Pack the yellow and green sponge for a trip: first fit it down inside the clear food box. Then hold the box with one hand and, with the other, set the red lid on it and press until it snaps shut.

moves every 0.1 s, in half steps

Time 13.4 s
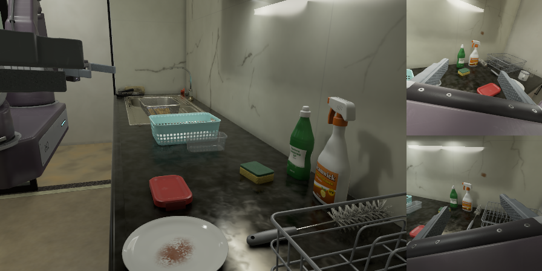C517 R462507333584507553553471420110e402451334 L416520493593507465464505407110e359455498

R502500501 L502500501
L517508506501498504500
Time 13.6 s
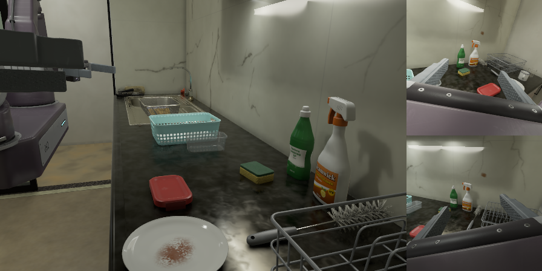C517 R462507333584507553553471420110e402451334 L416520494593507465465505407110e359455498

L542518513500494513500
L567532522501488522500
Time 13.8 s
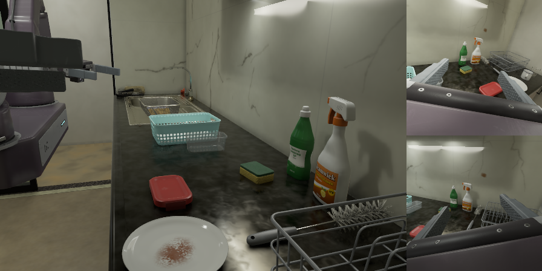C517 R461507333584507553553471420110e402451334 L419521495594510466466504406110e362454498

L586540527501484526500
L595546532501484528500
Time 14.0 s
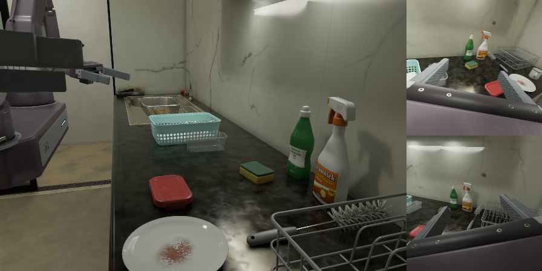C517 R462507333584507553553471420110e402451334 L430527498594521472471501404110e367453497

L597548533500482530500
L596548535502482530500
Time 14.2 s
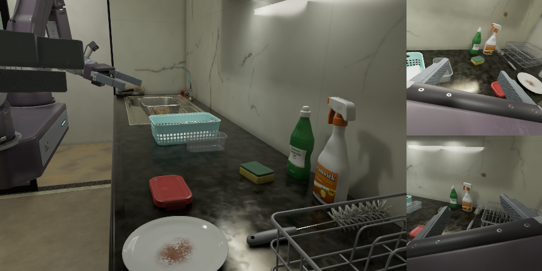C517 R462507333584507553553471420110e402451334 L440532501592531477477498403110e374452495

L594546534502482530500
L594546534502480530500
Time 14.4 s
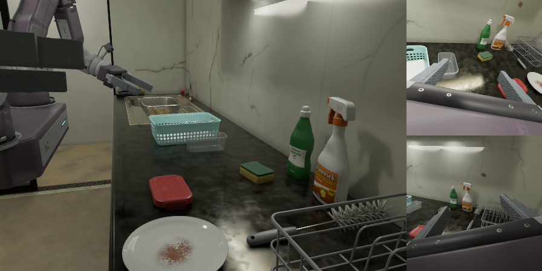C517 R462507333584507553553471420110e402451334 L450537505590541482482496402110e381451493

L595546532502480530500
L595544532502480530500
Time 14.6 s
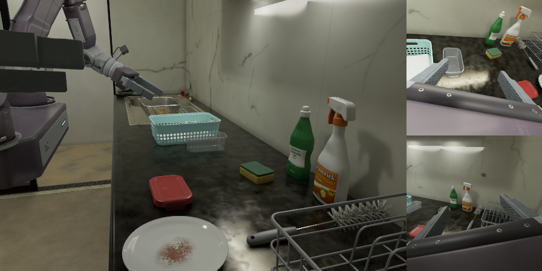C517 R462507333584507553553471420110e402451334 L460542508586550488489495401110e387451491

L592544533502482530500
L592546533502482530500
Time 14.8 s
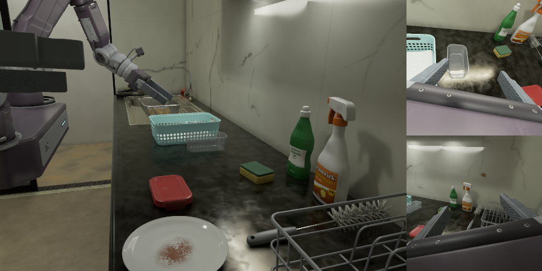C517 R462507333584507553553471420110e402451334 L470546511580559493495494400110e394452489

L592546533502482530500
L588542532502482529500
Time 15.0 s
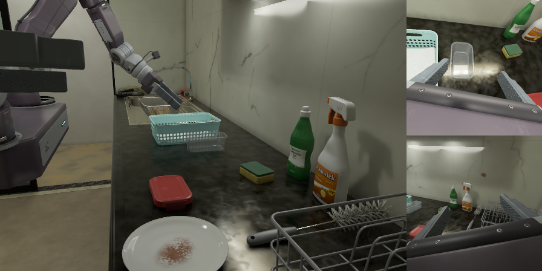C517 R462507333584507553553471420110e402451334 L479551514573568497502494400110e400454488

L583538530503482527500
L571534528502484524500
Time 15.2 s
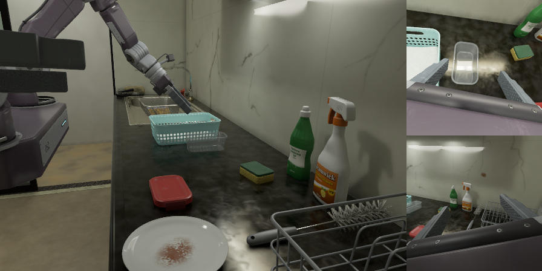C517 R462507333584507553553471420110e402451334 L486555516568573501506495400110e407457488

L560528524501488520500
L548528520501490515500
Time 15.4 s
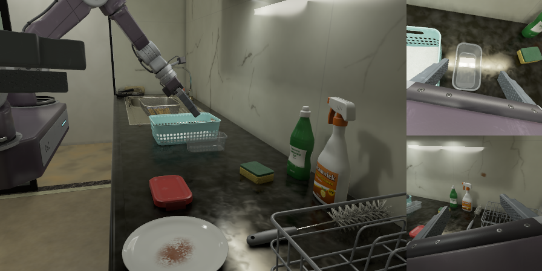C517 R462507333584507553553471420110e402451334 L493559519561579504511496401110e412461488

L541532517502490513500
L533540516503490516500
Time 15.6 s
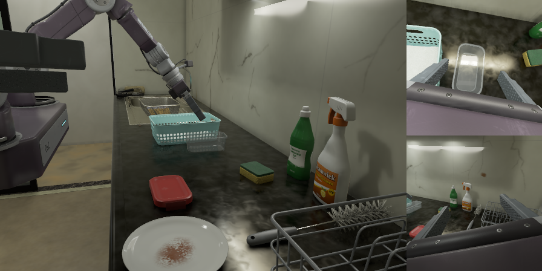C517 R462507333584507553553471420110e402451334 L497562520557582506515497401110e417465489

L525550513503490516500
L516550510502490513500
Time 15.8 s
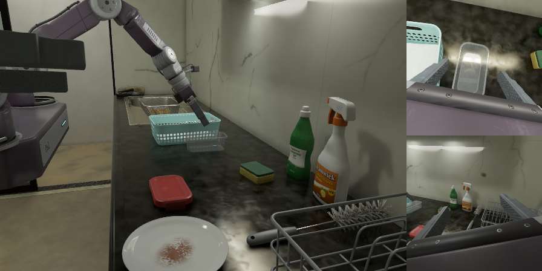C517 R462507333584507553553471420110e402451334 L500568521552585509518499402110e421469489

L507544505500492511500
L501528503501494509500
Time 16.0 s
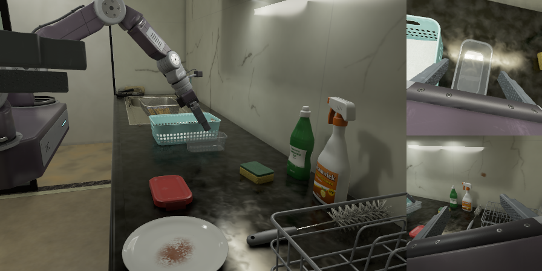C517 R462507333584507553553471420110e402451334 L500572522548587510521500402110e424473489

L500512500
hold
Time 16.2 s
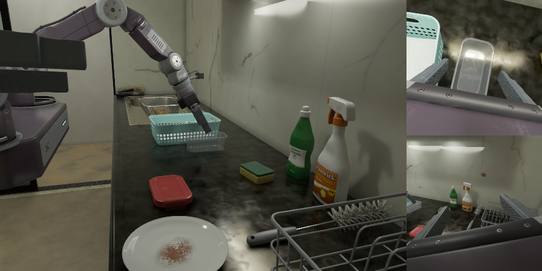C517 R462507333584507553553471420110e402451334 L500573521547588511522500402110e425474489

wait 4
L497498501
hold
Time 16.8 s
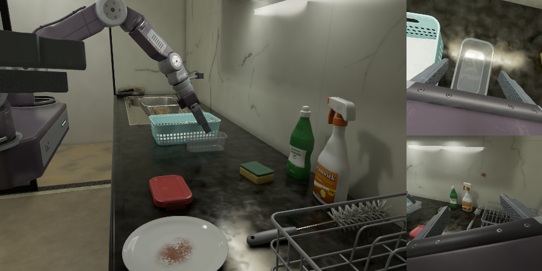C517 R462507333584507553553471420110e402451334 L500573522547588511522500402110e425474489

hold
L499502502
L503516503
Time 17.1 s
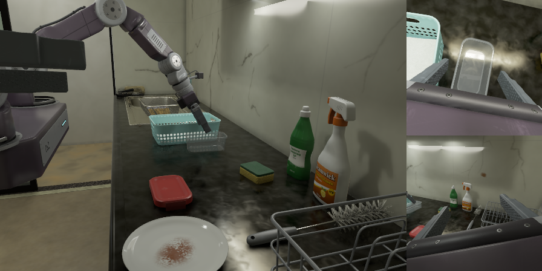C517 R462507333584507553553471420110e402451334 L500573522547588511522500402110e425474489

L508530503
L510536502
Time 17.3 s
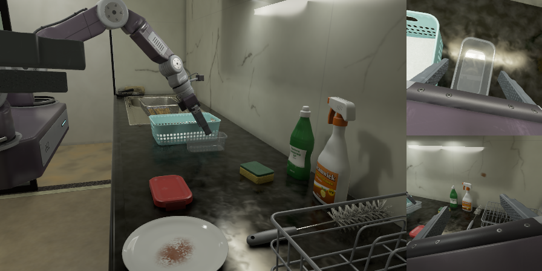C517 R462507333584507553553471420110e402451334 L501576522547588511522500402110e426476490

L508536501
L506532502
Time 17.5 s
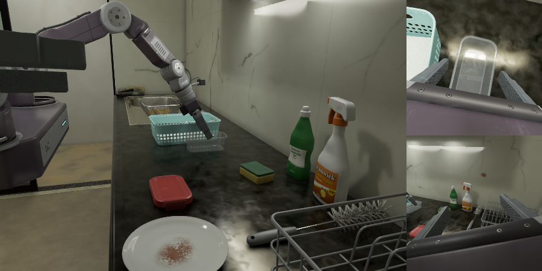C517 R462507333584507553553471420110e402451334 L502580522547588511522500402110e428479491

L506526502
L504516501
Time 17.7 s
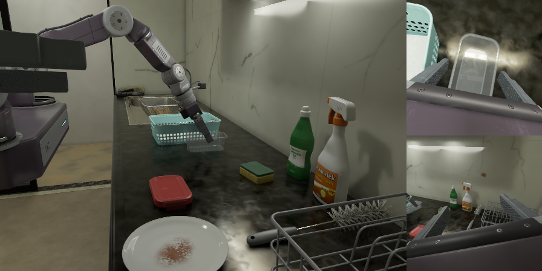C517 R462507333584507553553471420110e402451334 L503583522547588511522500402110e429482491

hold
hold
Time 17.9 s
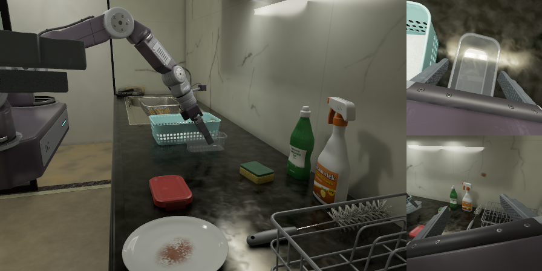C517 R462507333584507553553471420110e402451334 L503584522547588511522500402110e430483491

L497498501500500500476
L497498501
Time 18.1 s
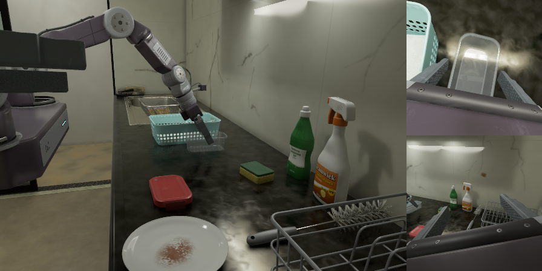C517 R462507333584507553553471420110e402451334 L503584522547588511522500402110e430482491

hold
hold
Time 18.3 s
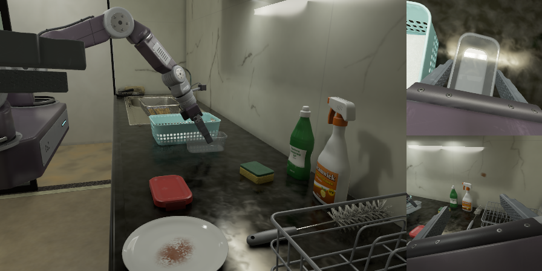C517 R462507333584507553553471420110e402451334 L503584522547588511522500402090e430482491

L499496497499502497500
L492484487499510497500
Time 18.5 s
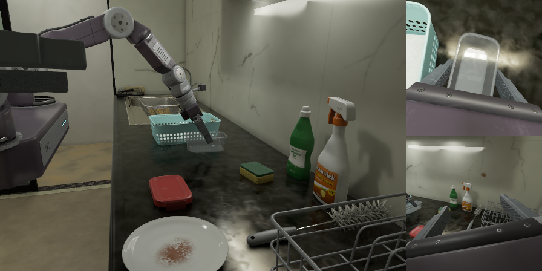C517 R462507333584507553553471420110e402451334 L503584522547588510521500402090e429482491

L484474473500520500495
L476478455500530500500
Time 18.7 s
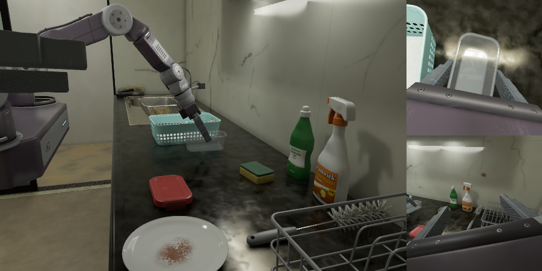C517 R462507333584507553553471420110e402451334 L502582520548587507515500401090e428479491

L468490442500536500500
L464496434500538500500
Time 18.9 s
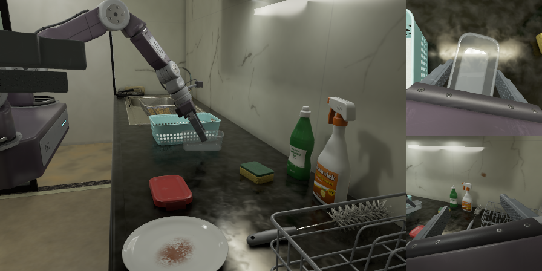C517 R462507333584507553553471420110e402451334 L499580514549587501502500400090e426476490

L462498429500540500500
L460500428497540501500
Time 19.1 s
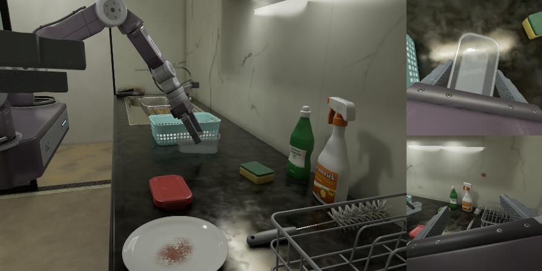C517 R462507333584507553553471420110e402451334 L495580506548587495488501401090e425473489

L460500428497540501500
L460500428500542500500
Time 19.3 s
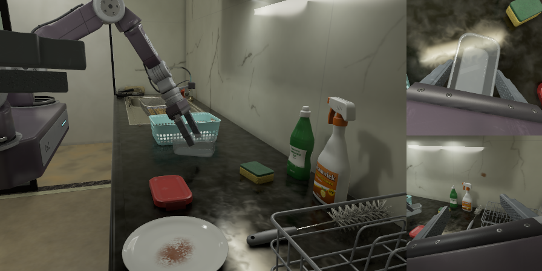C517 R462507333584507553553471420110e402451334 L491580499547587488475500403090e424471488

L459500426500542500500
L458500428499542502500
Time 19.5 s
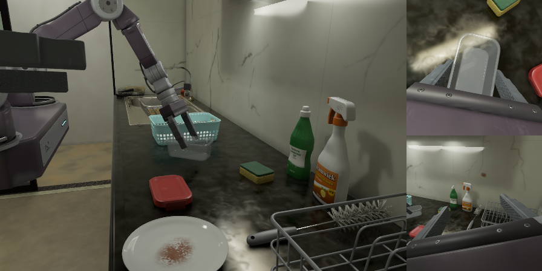C517 R462507333584507553553471420110e402451334 L488580493545587483464501407090e423469486

L459500430499540502500
L464502436498536499500
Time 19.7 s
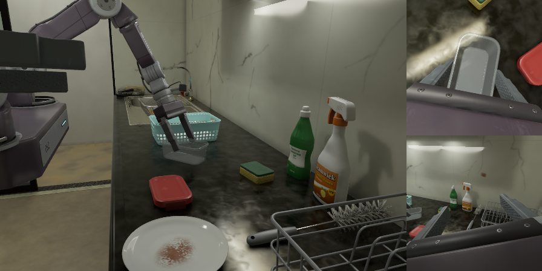C517 R462507333584507553553471420110e402451334 L483580484541588475448500415090e423468485

L467506445498532499500
L474514461497526501500
